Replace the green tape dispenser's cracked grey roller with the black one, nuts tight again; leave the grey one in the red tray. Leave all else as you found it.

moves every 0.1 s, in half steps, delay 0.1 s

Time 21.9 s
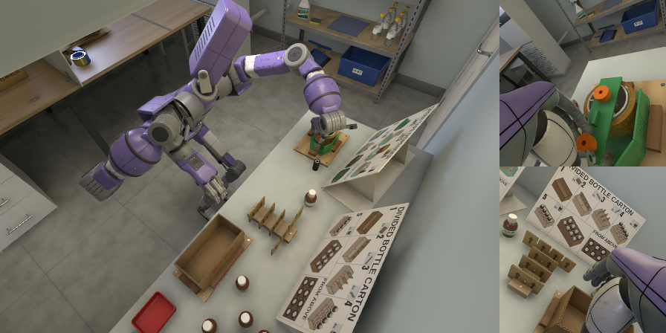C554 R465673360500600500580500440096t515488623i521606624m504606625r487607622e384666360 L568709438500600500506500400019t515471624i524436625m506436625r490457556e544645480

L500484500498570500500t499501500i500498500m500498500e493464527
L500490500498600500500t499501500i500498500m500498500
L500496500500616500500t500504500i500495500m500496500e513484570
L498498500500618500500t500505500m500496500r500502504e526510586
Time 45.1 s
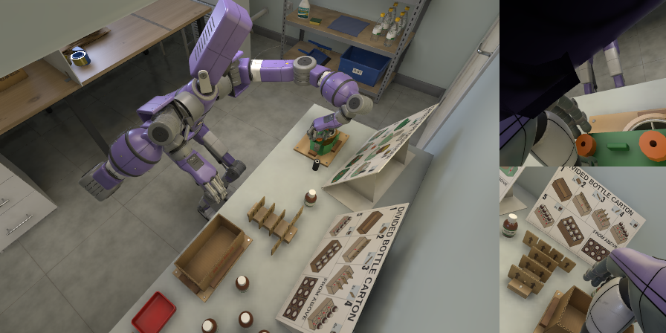C554 R465673360500600500580500440096t515488623i521606624m504606625r487607622e384666360 L568709438501600500599500490026t515474624i524433625m506432625r490460566e554666492

Lt500496500i500505500m500504500
L500500500500490500500m500504500
L500500502500476500500t500496500i500501500m500499500
L500500502500444500500t501490497i499505498m500504498r500500499
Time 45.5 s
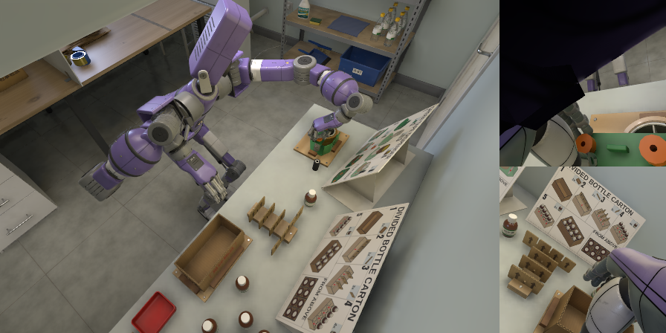C554 R465673360500600500580500440096t515488623i521606624m504606625r487607622e384666360 L568709439501600501600499499021t515472625i524436626m506434625r490460566e554666494

L500502500500410500500t503480493i498510496m500509496r500500497e507502589
L500500500500386500500t504473490i498514495m499513495
L500498502498380500500t504475490r500500497e495496621
L500500502498378500500i497514495m500513495r500500497
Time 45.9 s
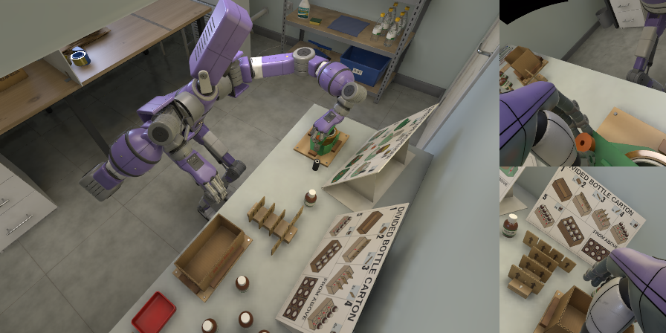C554 R465673360500600500580500440096t515488623i521606624m504606625r487607622e384666360 L568709439501600502575498566017t514469624i524437625m505435624r490460562e555666515

L500500502498378502500e480490606
L500500500498386502500r500500497
L500500500498396500500e479480559
L500500500498402500500m499513495r500499497
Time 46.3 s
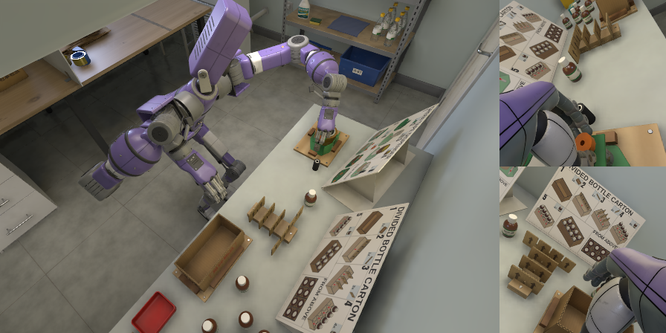C554 R465673360500600500580500440096t515488623i521606624m504606625r487607622e384666360 L568709439499600502503498600018t515469623i523437625m507435624r490460559e550664532

L500500500498404500500
L500500500498408500500e498494500
L500500500500400498500r500499499e510512478
L502500500500390500500
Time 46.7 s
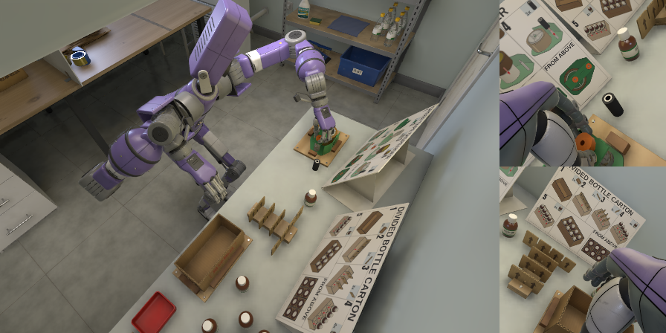C554 R465673360500600500580500440096t515488623i521606624m504606625r487607622e384667360 L568709438499600501439499579018t515469623i523437625m506436624r490459557e550663533

L502500500500380500500
L502500500500378500500r500498499
L502500500500378500500e512470394
L502500500502378498500
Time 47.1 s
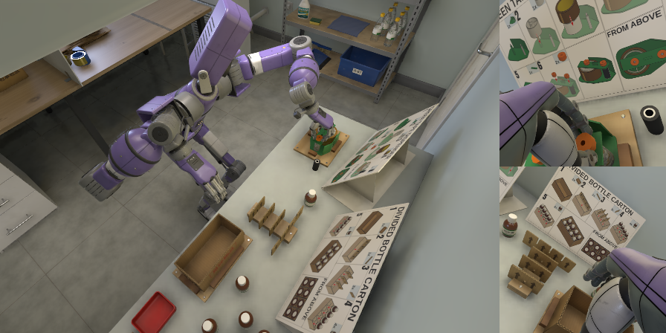C554 R465673360500600500580500440096t515488623i521606624m504606625r487607622e384666360 L568709438498600499400498504018t516470624i523437625m506437624r490457556e553659515

L502500500502380498500e491454388
L500502500502380500500e479444396
L502500500502378500500e470444401
L502500502502378500500t501474491m500510496e470462411
